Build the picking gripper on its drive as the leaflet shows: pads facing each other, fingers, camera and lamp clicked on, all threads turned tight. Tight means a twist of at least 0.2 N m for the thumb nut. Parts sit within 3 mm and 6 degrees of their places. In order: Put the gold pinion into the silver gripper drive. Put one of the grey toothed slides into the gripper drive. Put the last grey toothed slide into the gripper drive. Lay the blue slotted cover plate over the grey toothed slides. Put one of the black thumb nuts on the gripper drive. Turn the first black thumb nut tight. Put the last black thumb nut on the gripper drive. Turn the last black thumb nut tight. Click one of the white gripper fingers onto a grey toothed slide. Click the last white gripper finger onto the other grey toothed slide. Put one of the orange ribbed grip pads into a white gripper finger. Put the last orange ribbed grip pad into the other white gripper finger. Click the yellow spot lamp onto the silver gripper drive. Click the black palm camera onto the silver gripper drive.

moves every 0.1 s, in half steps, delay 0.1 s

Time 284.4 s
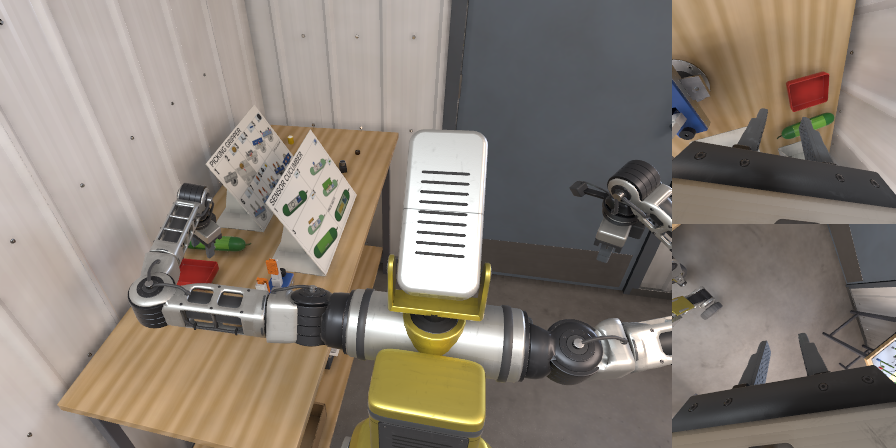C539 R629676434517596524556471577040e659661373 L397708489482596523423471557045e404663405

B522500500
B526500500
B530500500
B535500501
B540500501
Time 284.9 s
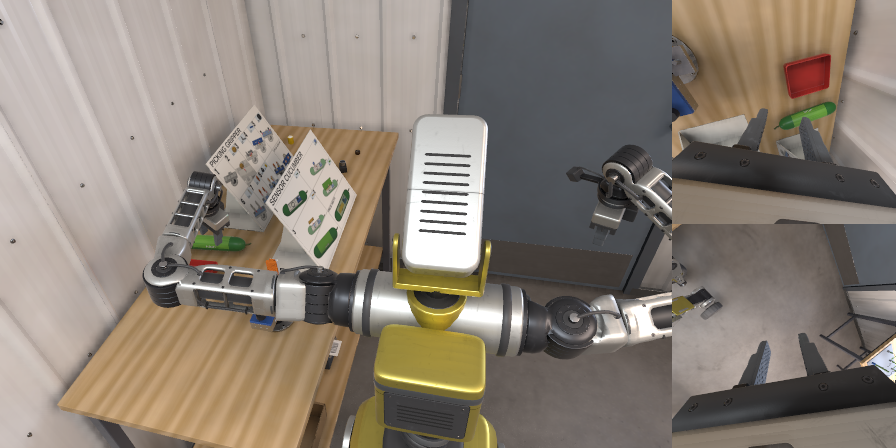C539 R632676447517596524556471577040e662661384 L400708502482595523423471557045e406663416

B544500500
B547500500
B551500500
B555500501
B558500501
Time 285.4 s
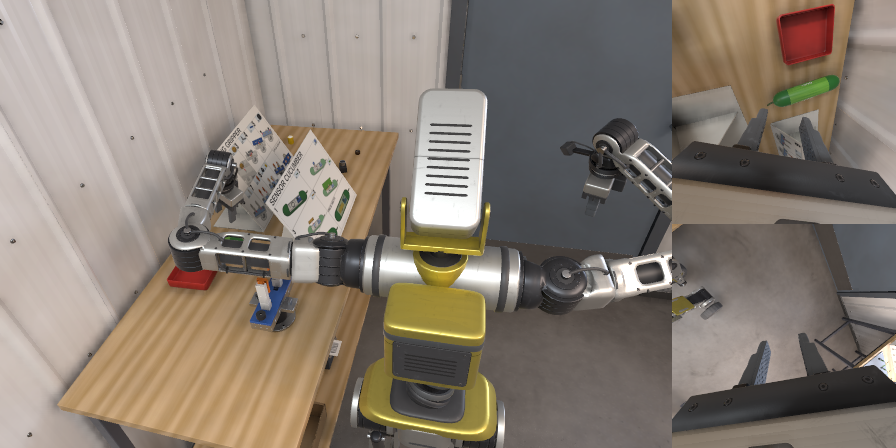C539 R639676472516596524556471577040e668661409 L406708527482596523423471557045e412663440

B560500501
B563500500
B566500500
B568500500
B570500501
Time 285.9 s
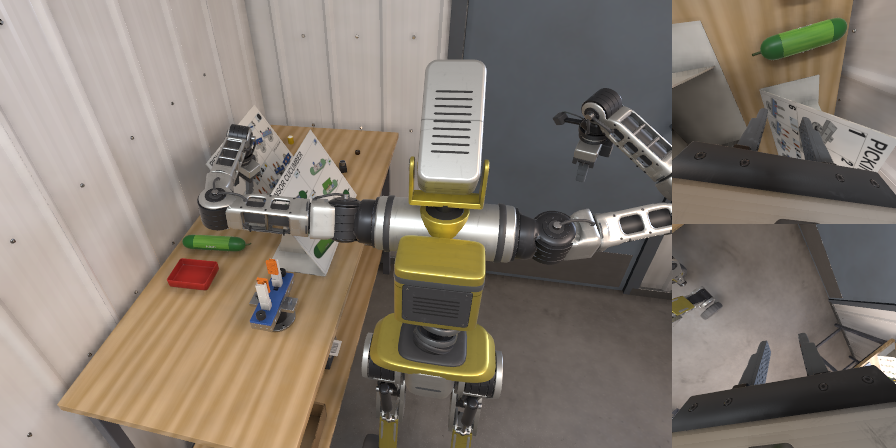C539 R648676511516596524556471578040e678661450 L415708565482596523423471557045e422663480

B571500501
B572500501
B572500501
B573500501
B573500500
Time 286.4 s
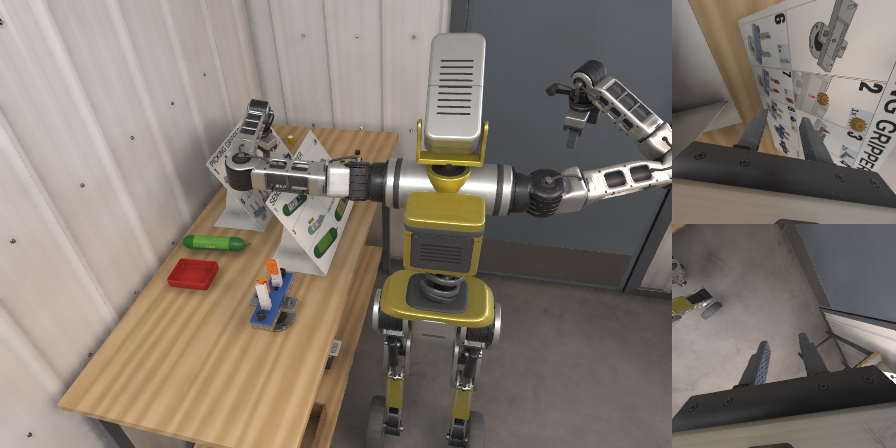C539 R657676550516596524556471578040e687661490 L424708603482596523423471556045e431663519

B572500500
B572500501
B571500501
B569500500
B567500500
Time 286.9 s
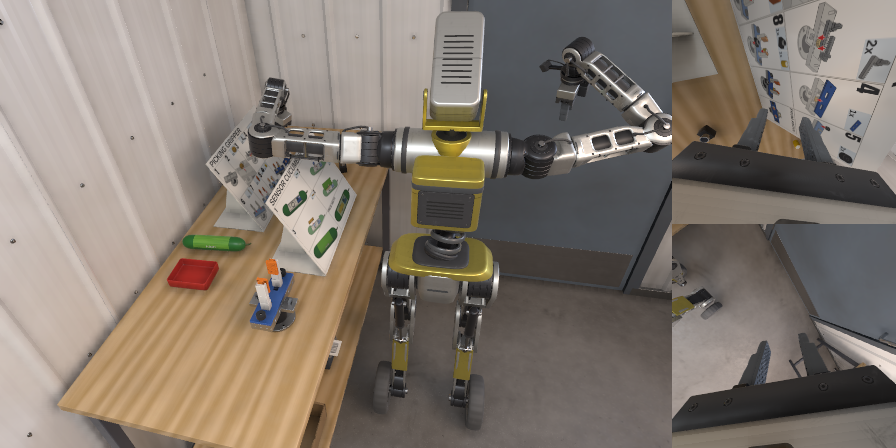C539 R665676586516596524556471578040e694661521 L432708638481596523422471556045e439663550

B566500501
B564500501
B561500501
B557500500
B554500500
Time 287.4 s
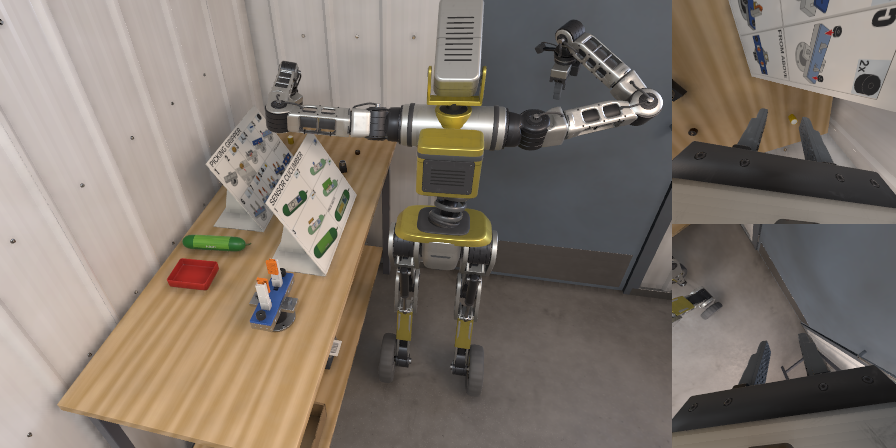C539 R674676623516596524555471578040e704661563 L441708676481596523422471556045e448663591

B551500500
B547500501
B543500501
B539500500
B535500500
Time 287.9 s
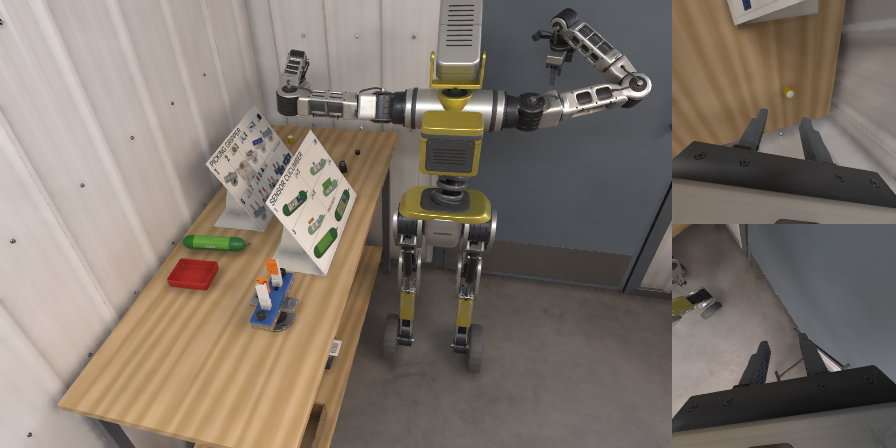C539 R679676646516596524555471578040e709661584 L446708698481596523422471556045e453663612

B530500500
B526500500
B521500500
B516500501
B511500500
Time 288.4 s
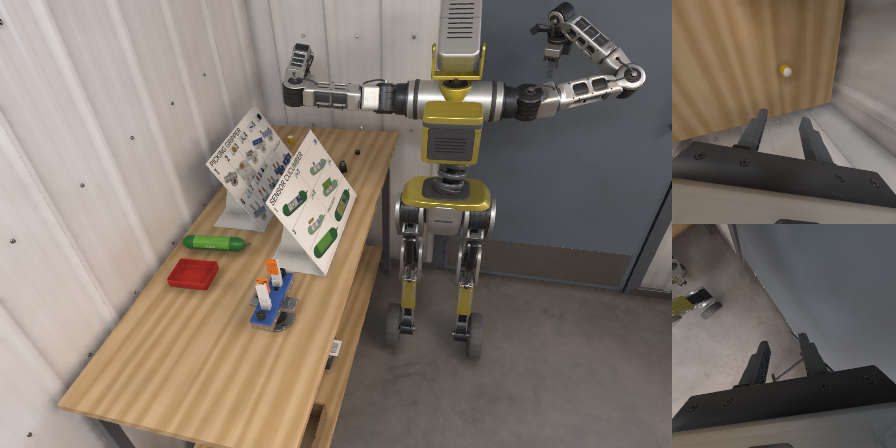C539 R682676662516596524555471578040e713661601 L449708713481596523422471556045e457663629

B506500500
hold
hold
hold
hold
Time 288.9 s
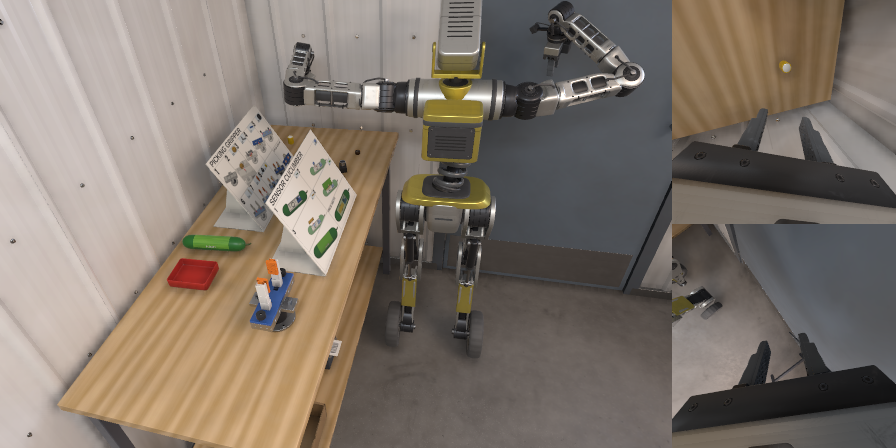C539 R683676663516596524555471578040e713661603 L450708715481596523422471556045e457663630

hold
L492510500498502498500
L480526500493504495500
L463550499488506492500
L453568499484508491500
L451582498481510487500
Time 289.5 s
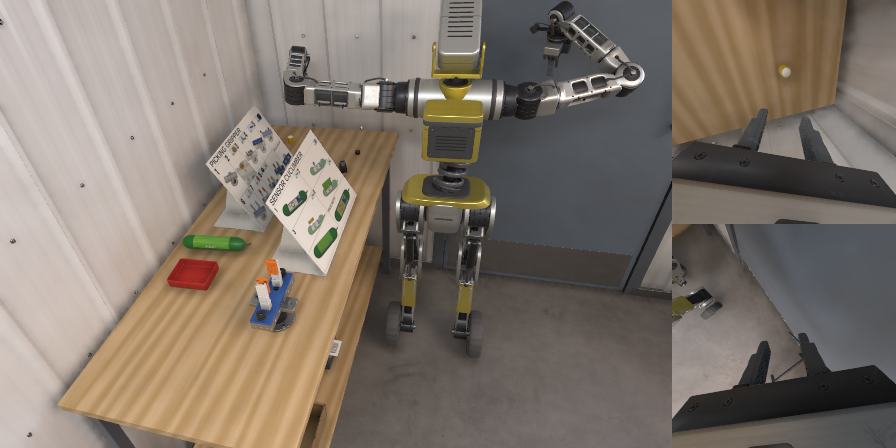C539 R683676663516596524555471578040e713661603 L445714715485597518423477560045e457664633

L454590497481510487500
L467592497483510487500
L481586498485510489500
L491564498491506494500
L498538498495502497500
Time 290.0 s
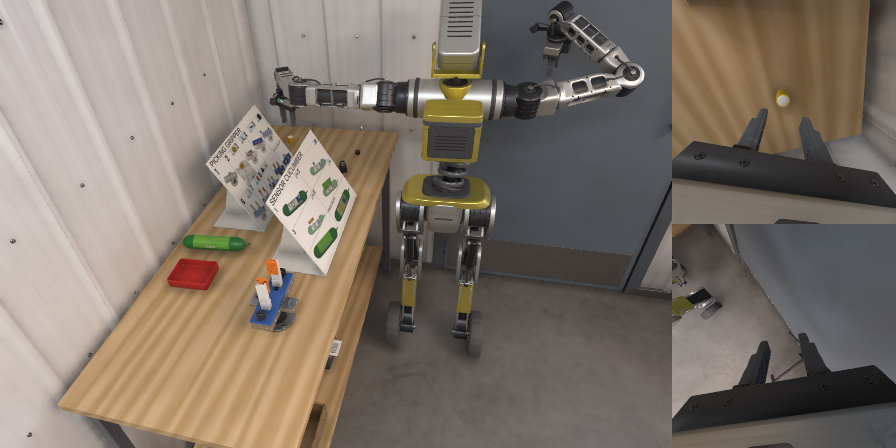C539 R683676663516596524555471578040e713661603 L435738714498600503428497569045e460672646

L500518498
L500506500
L500502500500500500500
L500500500
hold
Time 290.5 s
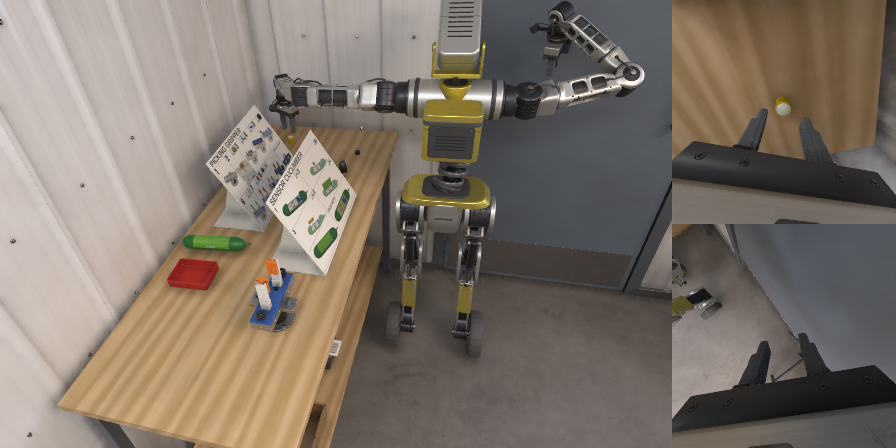C539 R683676663516596524555471578040e713661603 L435743714500600500428500570045e461674648

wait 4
L500498500
hold
hold
hold
L499514496
L499530494498502500500
L499546496
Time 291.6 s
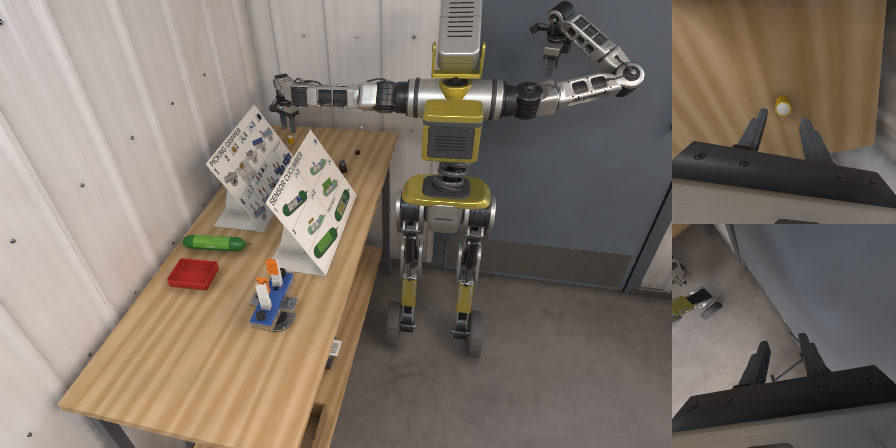C539 R683676663516596524555471578040e713661603 L434744714500600500428500570045e461674648

L500554500
L500546498
L500530500
L500514500
hold
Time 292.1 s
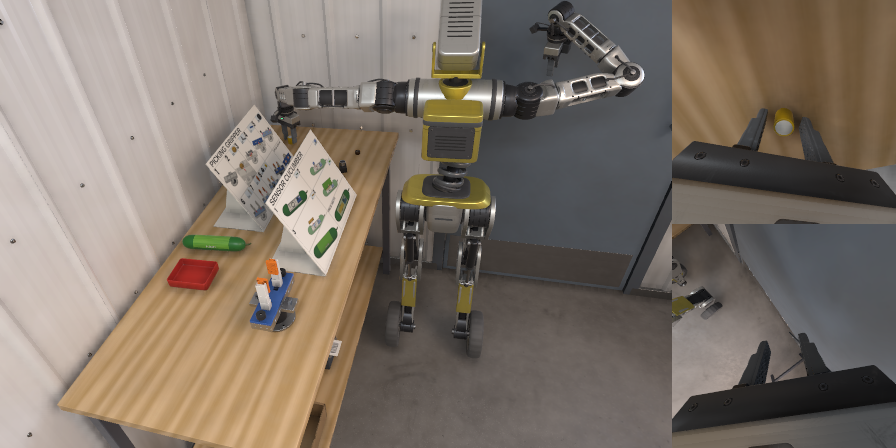C539 R683676663516596524555471578040e713661603 L434756713500600499429500570045e462678651

hold
L500500500
L500500500500500500460
L500500500500500500460
L500500500500500500460
L500500500500500500490
